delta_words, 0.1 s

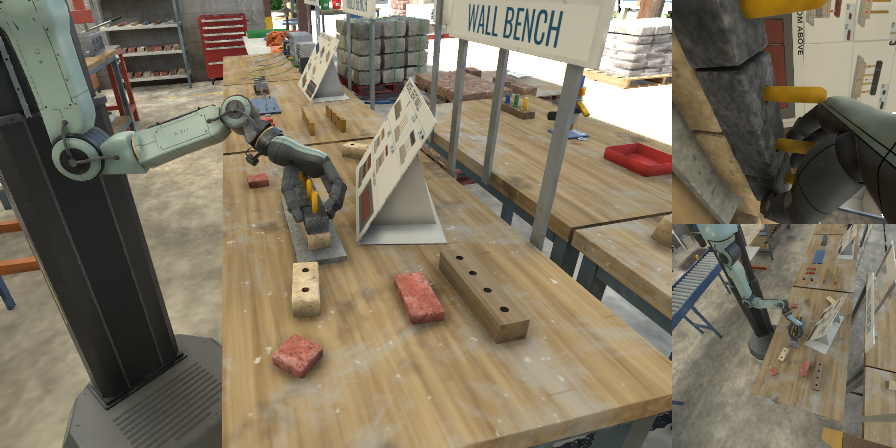R -58 413 787, 16 68 -72, 98 0 22, 46, tips 20 21 149, 28 87 150, 5 87 150, -17 78 145. Base. Camera 1359, -2 49 87, 100 4 0

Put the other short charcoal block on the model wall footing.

R right 1 up 37 away 6 tipaway 0 open 10t500495499i500508500m500507500r500508500 B500500500
